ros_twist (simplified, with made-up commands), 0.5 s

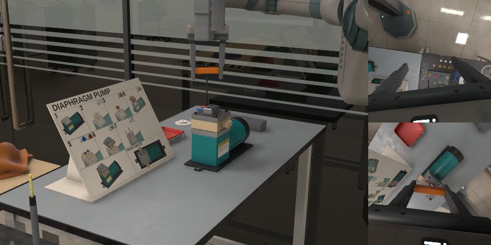R 533 -287 288, 0 0 -100, -95 -31 0, 79. L 377 460 533, 0 0 -100, 0 100 0, 128. Base. Camera 205 1347 640, 23 -93 -30, -97 -24 0

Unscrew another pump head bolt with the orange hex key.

right_twist: {linear: {x: -0.001, y: 0.000, z: -0.011}, angular: {x: 0.00, y: 0.00, z: -0.01}}
right_gripper: {position: 0.069}
left_twist: {linear: {x: 0.000, y: 0.000, z: 0.000}, angular: {x: 0.00, y: 0.00, z: 0.00}}
left_gripper: {position: 0.128}
cmd_vel: {linear: {x: 0.000, y: 0.000}, angular: {z: 0.000}}
